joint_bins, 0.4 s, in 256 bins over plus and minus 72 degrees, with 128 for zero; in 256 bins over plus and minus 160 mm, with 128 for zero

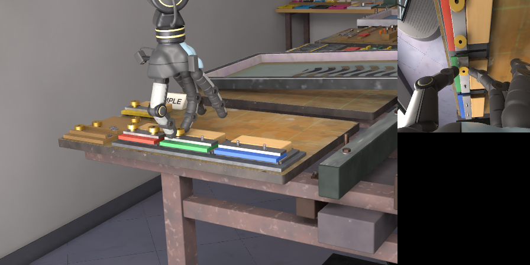R joints -6 25 -2 130 5 24 -35, 551 42 57, 2 2 -100, 82 57 3, 19, tips 0 -23 176, 30 108 170, 0 20 178, -30 109 169. Torso joints 588. Base. Camera 295 -1281 431, 21 94 -28, 97 -24 -6

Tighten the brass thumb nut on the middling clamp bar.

106 129 104 128 147 129 189 8 128 128 128 128 128 128 128 128 128 128 128 128 128 128 128 128
